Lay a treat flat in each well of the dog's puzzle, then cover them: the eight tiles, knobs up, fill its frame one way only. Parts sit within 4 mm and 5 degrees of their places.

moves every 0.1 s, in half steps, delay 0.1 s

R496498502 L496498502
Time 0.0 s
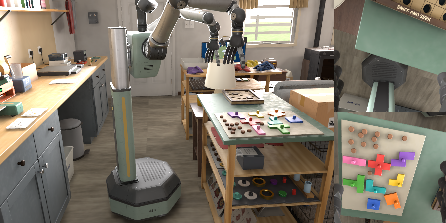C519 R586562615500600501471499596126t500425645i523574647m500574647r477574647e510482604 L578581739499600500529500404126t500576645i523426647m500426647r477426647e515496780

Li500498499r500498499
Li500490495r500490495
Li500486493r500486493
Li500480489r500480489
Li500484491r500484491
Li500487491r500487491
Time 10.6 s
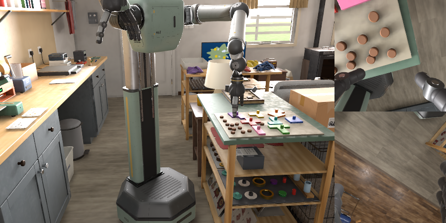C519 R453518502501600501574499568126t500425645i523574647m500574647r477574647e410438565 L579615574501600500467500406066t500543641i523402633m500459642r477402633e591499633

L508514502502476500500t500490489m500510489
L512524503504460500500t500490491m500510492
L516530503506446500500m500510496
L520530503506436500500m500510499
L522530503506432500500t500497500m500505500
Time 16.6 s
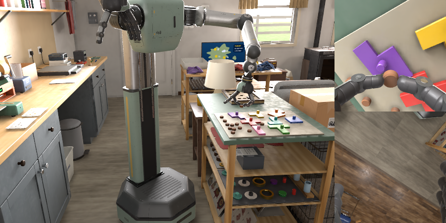C519 R453518502501600501574499568126t500425645i523574647m500574647r477574647e410438565 L603628637488599506587513453015t500518629i523407637m500485630r477407637e615513693

L528500630502488500500
L528500632500488500500
L528500632500486500500
L528500630500486500500
L528498628500488500500
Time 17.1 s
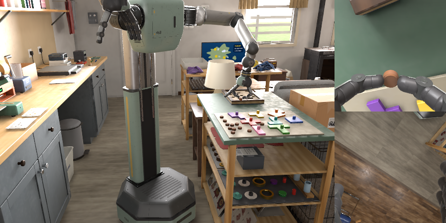C519 R453518502501600501574499568126t500425645i523574647m500574647r477574647e410438565 L612628673487599505593513465015t500518629i523407637m500485630r477407637e609510727

L526498625502488500500
L526502625502488500500
L521514605500488500500
L516524583500490500500
L510522549
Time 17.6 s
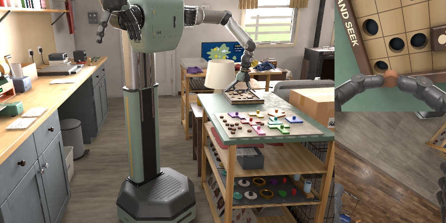C519 R453518502501600501574499568126t500425645i523574647m500574647r477574647e410438565 L619629707487599503596514476015t500518629i523407637m500485630r477407637e596508748

L505516520
L500508504
hold
hold
hold
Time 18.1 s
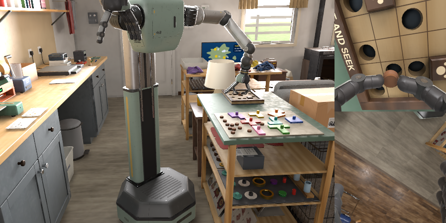C519 R453518502500600501574499568126t500425645i523574647m500574647r477574647e410438565 L620633713486599503596514478015t500518629i523407637m500485630r477407637e596508749

hold
hold
L498500498
L498500496
hold
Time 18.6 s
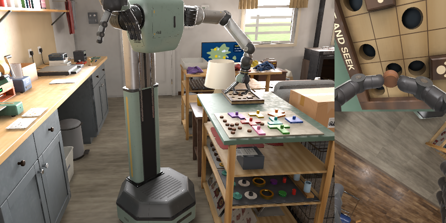C519 R453518502501600501574499568126t500425645i523574647m500574647r477574647e410438565 L620633713486599503597514478015t500518629i523407637m500485630r477407637e596508749

L498498498
hold
hold
L498506498
L500514496
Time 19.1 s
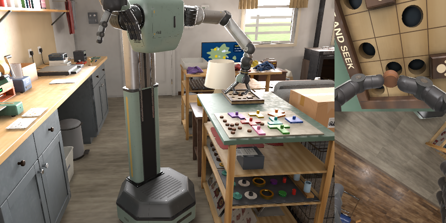C519 R453518502501600500574499568126t500425645i523574647m500574647r477574647e410438565 L620633712487599503597514478015t500518629i523407637m500485630r477407637e596508748

L500520498
L498520502i500496497m500502500r500496497
L498516502i500495496r500495496
L498510502t500499500
hold
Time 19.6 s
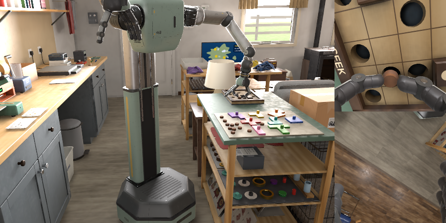C519 R453518502501600501574499568126t500425645i523574647m500574647r477574647e410438565 L621639712486599503597514478015t500518629i523405635m500485631r477405635e598510745

L498500500
Lt500499499i500497497r500497497
Lm500501499
Li500497498r500497498
L498500502t500499500i500498499m500501500r500498499
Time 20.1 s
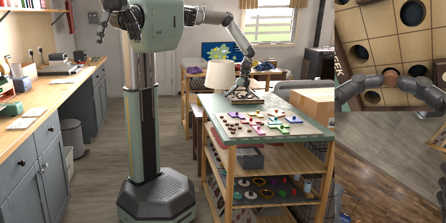C519 R453518502501600501574499568126t500425645i523574647m500574647r477574647e410438565 L621639712486599503597514478015t500518629i523405636m500485631r477405636e599510745

Lt500501500i500499499m500500501r500499499
L498500500m500499500
L498498500m500500499
L496488498t500503500i500496497m500497499r500496497
L494474492m500496500
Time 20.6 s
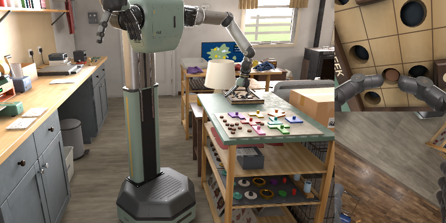C519 R453518502501600501574499568126t500425645i523574647m500574647r477574647e410438565 L620639712486599503597514478016t500519629i523407637m500484631r477407637e599510744

L488462467i500496497r500496497
L479458439i500495496m500498500r500495496
L466470408500498500500i500496496r500496496
L456486386i500496496r500496496
L448496377500500500500i500496496r500496496e544512428
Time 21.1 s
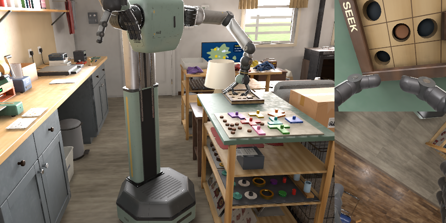C519 R453518502501600500574499568126t500425645i523574647m500574647r477574647e410438565 L615631696487599503597514479022t500521629i523401633m500481631r477401633e599509744

L444500377i500497498r500497498e544510418
L438498379i500498498r500498498
L433498387i500496496r500496496
L427500388
L425502388e523524391
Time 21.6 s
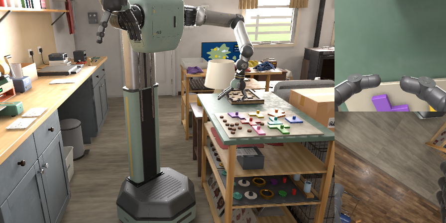C519 R453518502500600501574499568126t500425645i523574647m500574647r477574647e410438565 L599631662487599503597514479022t500521629i523400631m500481631r477400631e610514721

L419504390500498500500e516526381
L421506394e508526386
L424508410e497528394
L435508429498500500500e492524416
L456506456e491518443
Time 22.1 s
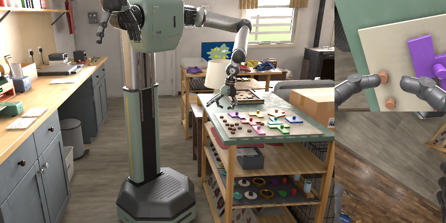C519 R453518502501600501574499568126t500425645i523574647m500574647r477574647e410438565 L578633634487599503597514479022t500521629i523398629m500481631r477398629e613521690

L477504477
L494502494
L498500500
hold
hold
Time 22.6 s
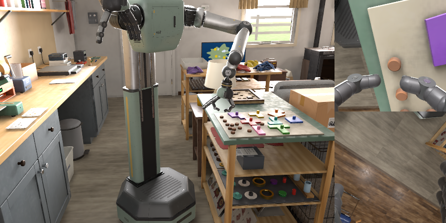C519 R453518502501600501574499568126t500425645i523574647m500574647r477574647e410438565 L573634629487599503597513480023t500521629i523398629m500481631r477398629e612524682

hold
hold
L500498504
L502498506
hold
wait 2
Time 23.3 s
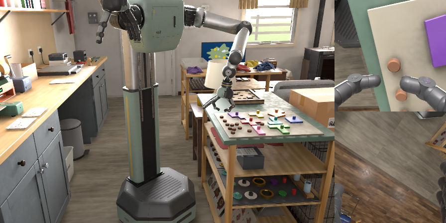C519 R453518502501600501574499568126t500425645i523574647m500574647r477574647e410438565 L573634630487599503597513479023t500521629i523398629m500481631r477398629e612523683

L498514504
L498528504
L500532504
L500532502
L500524502
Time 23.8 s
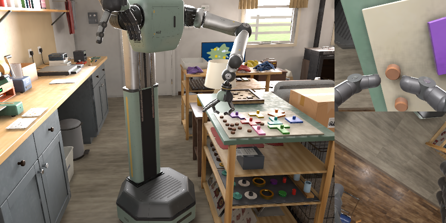C519 R453518502501600501574499568126t500425645i523574647m500574647r477574647e410438565 L573640630487599503597513479022t500521629i523398629m500481631r477398629e611526682

L500514502
hold
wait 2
L500500502t500496500m500504500
L500502502t500495500m500505500
Lm500505500
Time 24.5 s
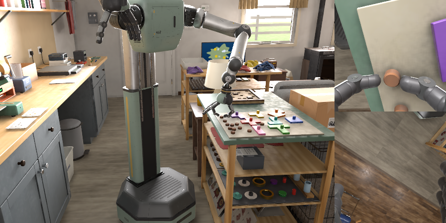C519 R453518502501600501574499568126t500425645i523574647m500574647r477574647e410438565 L573643630487599503597513479022t500521629i523398629m500481631r477398629e611528682

Lt500496500m500505500
Lt500500499i500501501m500503498r500501501
Li500503503m500503498r500503503
Li500505504r500505504
L500494502t500498499i500506505m500503499r500506505
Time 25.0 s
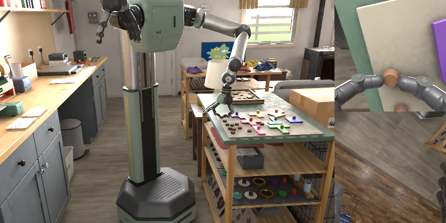C519 R453518502501600501574499568126t500425645i523574647m500574647r477574647e410438565 L573643630487599503597513479016t500519629i523399630m500485630r477399630e611529682

L500484502i500506505r500506505
L502472504i500505504r500505504
L508452510500496500500i500505504r500505504
L519438521500490500500m500503499
L540452548500478500500i500503502r500503502e513462565
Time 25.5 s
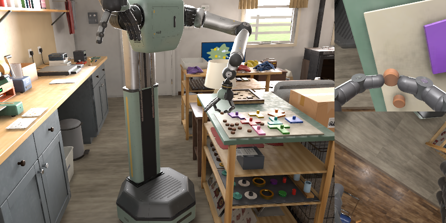C519 R453518502501600501574499568126t500425645i523574647m500574647r477574647e410438565 L574637631487599502597513481015t500518629i523406636m500485630r477406636e612525684

L561472573500468500500e507468594
L574488592500460502500e498474618
L577496606500454502500e486478627
L573500612500452500500e476476623
L566500615500452500500
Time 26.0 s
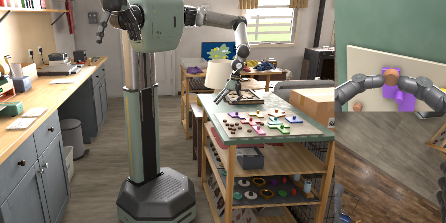C519 R453518502501600501574499568126t500425645i523574647m500574647r477574647e410438565 L593629654486599498598514517015t500518629i523409638m500485631r477409638e612517712

L556500615500452500500
L554500623500452498500
L546500624500452498500
L538502624500454500500
L527512603500462500500
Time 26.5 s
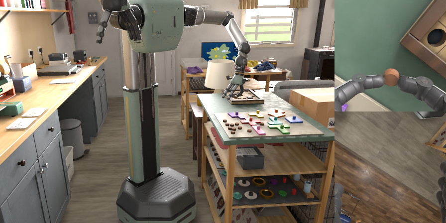C519 R453518502501600501574499568126t500425645i523574647m500574647r477574647e410438565 L608630687489599492580514559015t500518629i523409638m500485631r477409638e600510743

L518524583500470500500
L510524549500482500500
L503518520
L500508506
hold
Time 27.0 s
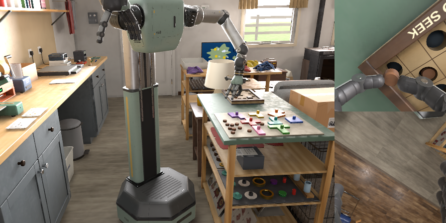C519 R453518502501600501574499568126t500425645i523574647m500574647r477574647e410438565 L611635702490599490567514573015t500518629i523409638m500485631r477409638e593507752

hold
hold
hold
hold
L498500498
hold
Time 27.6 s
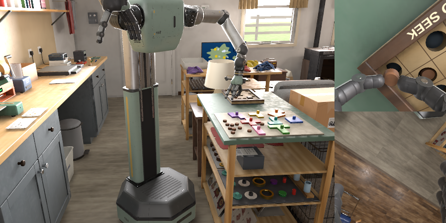C519 R453518502501600500574499568126t500425645i523574647m500574647r477574647e410438565 L611635702491599490567514573015t500518629i523409638m500485631r477409638e593507752

L498498500
hold
L498498500
hold
L500504500t500499500m500501500
L502508502
L502510502
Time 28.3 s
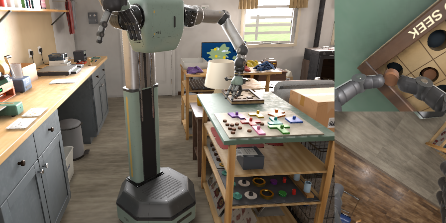C519 R453518502501600501574499568126t500425645i523574647m500574647r477574647e410438565 L612636702491599490567514573015t500518629i523409638m500485631r477409638e594507751

L500510502
L498510500m500501500
L498506502
L498502502
Lm500501499
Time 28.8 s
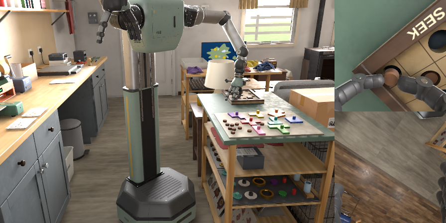C519 R453518502501600501574499568126t500425645i523574647m500574647r477574647e410438565 L612638702491599490567514573015t500518629i523409638m500485631r477409638e595508750

hold
hold
hold
Lm500502499
Lt500503499m500498499
L498500502t500505499m500497499
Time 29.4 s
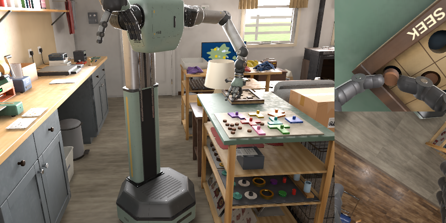C519 R453518502501600501574499568126t500425645i523574647m500574647r477574647e410438565 L612638702491599490567514573015t500518629i523409638m500485631r477409638e595508750

Lm500496499
L498500500t500502500i500494496m500497500r500494496
L498494498t500500501i500491494m500498501r500491494
L496484496i500491493r500491493
L491472480i500494495r500494495
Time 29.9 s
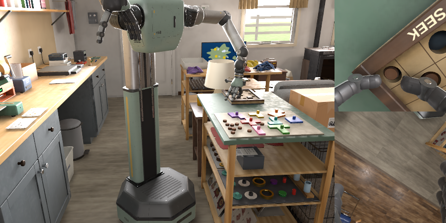C519 R453518502501600501574499568126t500425645i523574647m500574647r477574647e410438565 L612638702491599490567514573023t500522628i523404635m500481630r477404635e595508750

L482462453
L472464423500498500500i500496496r500496496
L461478396
L456494384e549522430
L452498376e554524411
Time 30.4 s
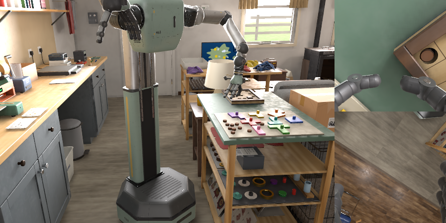C519 R453518502501600500574499568126t500425645i523574647m500574647r477574647e410438565 L606631686491599490567514573023t500521629i523400631m500481631r477400631e598509746

L452498376i500498498r500498498
L448498375
L446498381
L444500379i500498498r500498498e530528377
L444502381e520526371
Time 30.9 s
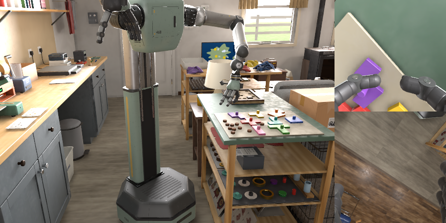C519 R453518502500600500574499568126t500425645i523574647m500574647r477574647e410438565 L593631651491599490567514573023t500521629i523402633m500481631r477402633e611517718

L444504381r500495496e508528368
L445508389i500497498e498528378
L451508403
L460506426i500496497
L476504457i500496496r500498498
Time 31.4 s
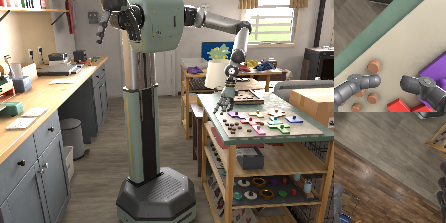C519 R453518502501600501574499568126t500425645i523574647m500574647r477574647e410438565 L578633619491599490567514573023t500521629i523402633m500481631r477399631e612524685

L491502484
L498500498i500497497
Lr500497498
hold
Lr500498498
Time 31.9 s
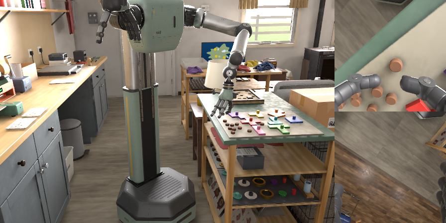C519 R453518502501600501574499568126t500425645i523574647m500574647r477574647e410438565 L575634613491599490567514573023t500521629i523401632m500481631r477399631e611526678

hold
Li500496496
L500500504
L500500506
hold
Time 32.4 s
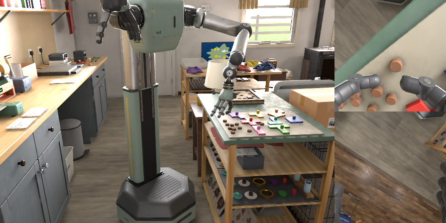C519 R453518502501600501574499568126t500425645i523574647m500574647r477574647e410438565 L575634613491599490567514573023t500521629i523400632m500481631r477397629e611526678

hold
hold
L502514502
L502528502
L500534504
L500530502
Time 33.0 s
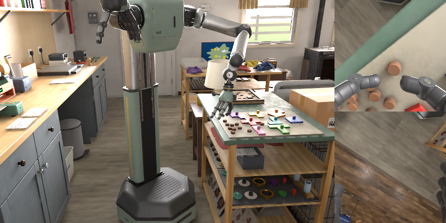C519 R453518502501600501574499568126t500425645i523574647m500574647r477574647e410438565 L575637614491599490567514573023t500521629i523400632m500481631r477397629e610528678

L500524504
L500514502
hold
hold
hold
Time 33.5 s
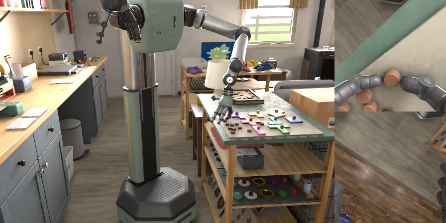C519 R453518502501600501574499568126t500425645i523574647m500574647r477574647e410438565 L575643614491599490567514573023t500521629i523400632m500481631r477397629e609531677

L500500502t500496500i500497497m500504500
L500502502t500495500m500505500
Lt500495500m500505500
Lt500499500i500497497m500501500
Lt500500499i500498498m500503498r500502502
Li500501500r500506505
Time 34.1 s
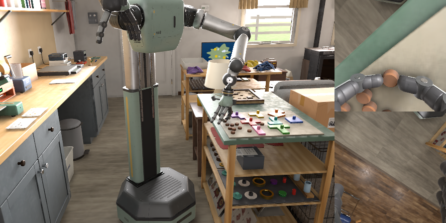C519 R453518502501600501574499568126t500425645i523574647m500574647r477574647e410438565 L575643614491599490567514573017t500518629i523401632m500484631r477397629e609531677

L500498502t500499499i500501501m500504498
L500494502t500498499i500501501r500505504
L500484502r500505504
L500470504r500506504e506480500
L507450512500498500500e513466515
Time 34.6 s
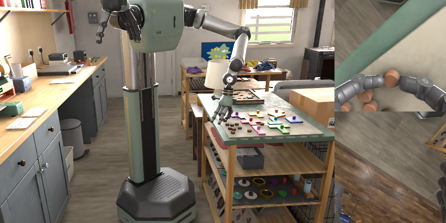C519 R453518502501600501574499568126t500425645i523574647m500574647r477574647e410438565 L575642614491599490567514573016t500519629i523403634m500485630r477404634e609531678

L519438525500496500500i500501500
L540450552500490500500
L562472577500484500500
L577488596500480500500i500504503m500503499r500501501
L581496604500480500500e499472610
